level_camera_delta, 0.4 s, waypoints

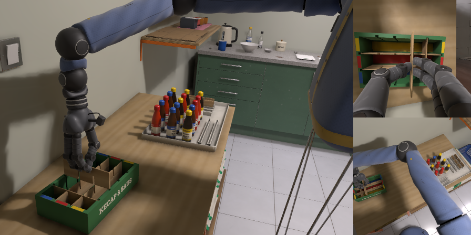R -239 525 825, 13 98 -15, -41 -8 -91, 0, tips 0 -10 176, 15 9 178, -15 10 177. Base. Camera 663, 3 39 92, 100 -7 0

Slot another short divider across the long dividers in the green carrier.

R500515499500500499500t500526486i500478489m500480490 B500500500
